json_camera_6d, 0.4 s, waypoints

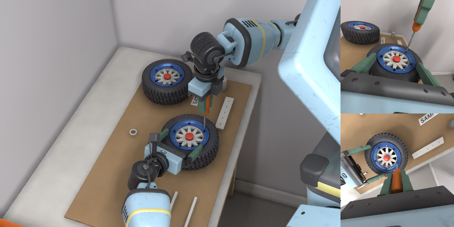R 103 -22 1215, 3 68 73, 61 -60 53, 22. L 35 82 1253, 53 -43 73, 84 38 -39, 110. Base. Camera 1078, -4 -68 -74
{"right": {"position": [0.103, -0.022, 1.215], "rotation": [-0.793, -0.427, 0.433, 0.608, -0.596, 0.525], "gripper": 0.022}, "left": {"position": [0.035, 0.082, 1.253], "rotation": [0.109, -0.821, -0.560, 0.840, 0.377, -0.390], "gripper": 0.110}, "base": [0.000, 0.000, 0.000]}

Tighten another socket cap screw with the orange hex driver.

{"right": {"position": [0.103, -0.020, 1.218], "rotation": [-1.000, 0.022, 0.023, 0.000, -0.731, 0.682], "gripper": 0.013}, "left": {"position": [0.036, 0.086, 1.257], "rotation": [0.110, -0.829, -0.549, 0.839, 0.373, -0.396], "gripper": 0.110}, "base": [0.000, 0.000, 0.000]}
